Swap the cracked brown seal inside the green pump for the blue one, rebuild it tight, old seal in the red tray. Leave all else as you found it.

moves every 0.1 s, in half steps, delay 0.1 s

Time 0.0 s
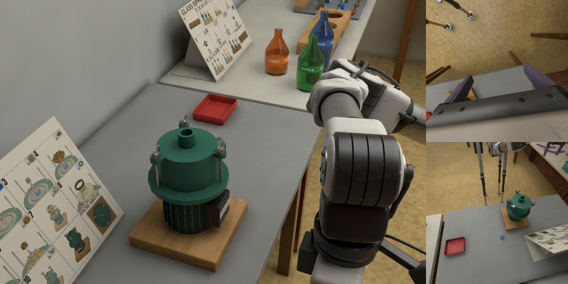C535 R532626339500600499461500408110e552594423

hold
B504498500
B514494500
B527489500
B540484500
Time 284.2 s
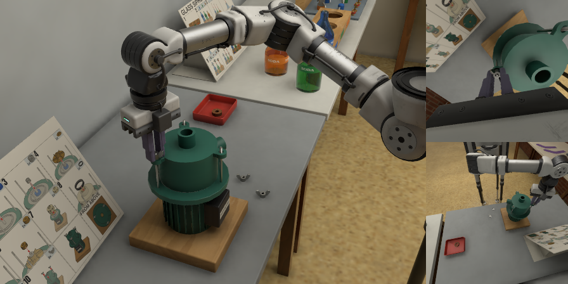C535 R467646451500600501572499569015e536599508

hold
hold
hold
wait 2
R500480500
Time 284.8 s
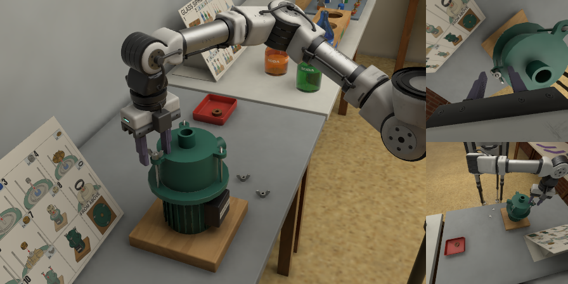C535 R467646451500600501573499568046e536599508

R502462503
R517450520500496500500e517484510
R534452542500490500500e537486530
R554470565500486500500e557496552
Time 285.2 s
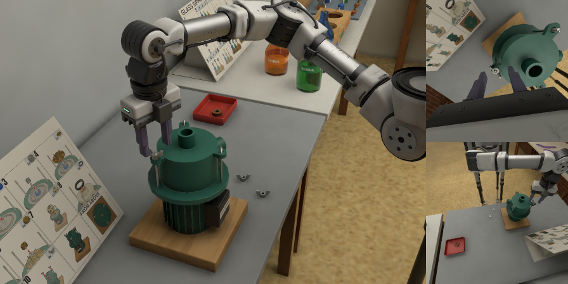C535 R469640452500600501572499569046e538596508

R567490579500484500500
R574500585500482500500
R574502585500482500500
R574502585502482499500
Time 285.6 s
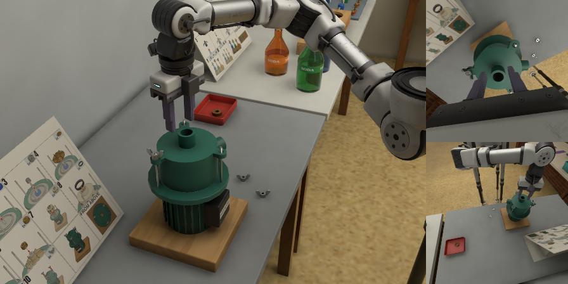C535 R482636468500600501564500577046e553596521

R574502585500482497500
R574502585499482498500
R572506586499482498500e590534543
R572514586502482499500e597522532
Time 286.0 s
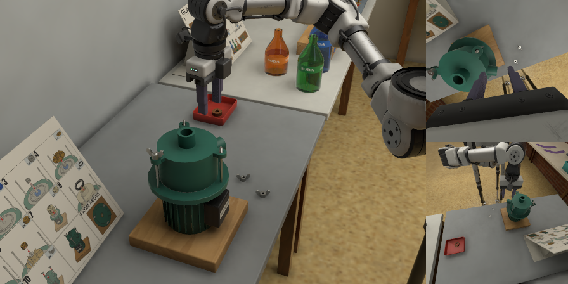C535 R498636486499600501553500585046e572600532

R571526581502480499500e602512523
R563548570500478500500e593520517
R551572557499476498500e581520511
R532594539499476498500e554528509
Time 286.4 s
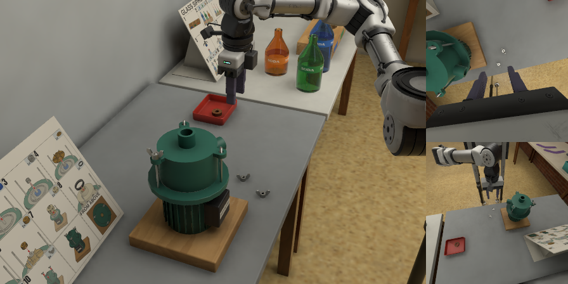C535 R513642503499600501540499592046e593605538

R517604520502476499500e530546513
R508610507500478500500
R501610502500480500500
R500610500500480500500
